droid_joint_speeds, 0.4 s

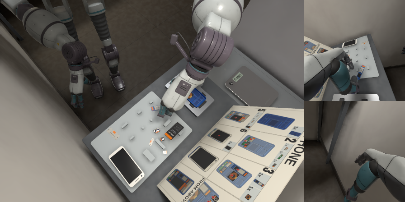R joints -12 12 -29 105 -37 -66 78, 337 -121 573, 0 1 -100, 82 -57 0, 119, tips 21 -14 152, 30 130 154, 6 130 154. L joints 49 47 -46 99 69 -65 -12, 649 197 893, -14 1 -99, -65 76 9, 14, tips 24 -34 133, 26 -82 135, 9 -55 92. Torso joints 549. Base. Camera 832 25 1482, -33 19 -93, 38 92 5

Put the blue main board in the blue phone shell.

[0.00, 0.00, 0.00, 0.00, 0.00, 0.00, 0.00, 0.00, 0.000, 0.000, 0.000, 0.000, 0.000, 0.000, 0.000, 0.000, 0.000, -0.31, 0.01, 0.14, 0.36, -1.07, 0.02, 1.48, 0.90, 0.000, -0.005, 0.000, 0.000, 0.002, 0.000, 0.000, 0.000, 0.000, 0.000, 0.000, 0.000, 0.000]
